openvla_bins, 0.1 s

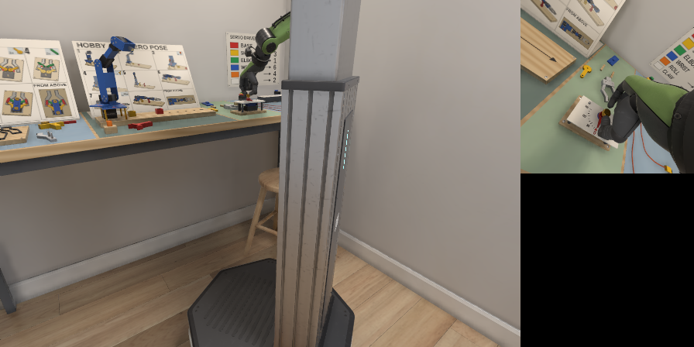R -46 -313 1125, 3 93 36, -59 -28 76, 10, tips 18 29 107, 17 65 108, 6 43 74, -10 40 66. Base. Camera 990, 0 -93 -37

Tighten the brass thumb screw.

127 128 128 129 89 114 27 128 128 128 128 128 128 128 128 128 128 128 128 128 128 128
